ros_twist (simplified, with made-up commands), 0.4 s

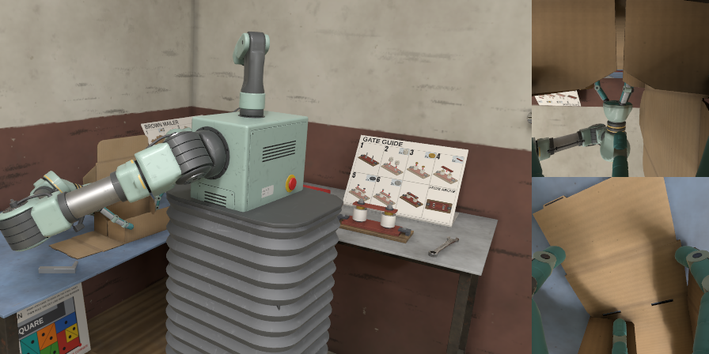R 463 -177 30, 5 -4 -100, -64 77 -6, 126, tips 0 -73 147, 63 36 147, -59 33 148. L 464 68 96, 0 -91 -41, 86 21 -46, 142, tips 0 93 139, 82 -46 138, -45 -26 152. Base. Camera -713 1006 590, 54 -80 -25, -82 -57 6

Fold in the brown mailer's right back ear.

right_twist: {linear: {x: 0.060, y: 0.065, z: -0.008}, angular: {x: 0.00, y: -0.01, z: -0.04}}
right_gripper: {position: 0.133}
right_thumb: {thumb_x: 0.000, thumb_y: 0.000, thumb_z: 0.000}
right_index: {index_x: 0.000, index_y: 0.000, index_z: 0.000}
right_middle: {middle_x: -0.007, middle_y: 0.008, middle_z: -0.003}
left_twist: {linear: {x: 0.001, y: 0.002, z: -0.001}, angular: {x: 0.00, y: 0.00, z: 0.00}}
left_gripper: {position: 0.128}
left_thumb: {thumb_x: 0.000, thumb_y: 0.002, thumb_z: -0.001}
left_index: {index_x: 0.000, index_y: 0.000, index_z: 0.000}
left_middle: {middle_x: 0.000, middle_y: 0.000, middle_z: 0.000}
cmd_vel: {linear: {x: 0.000, y: 0.000}, angular: {z: 0.000}}
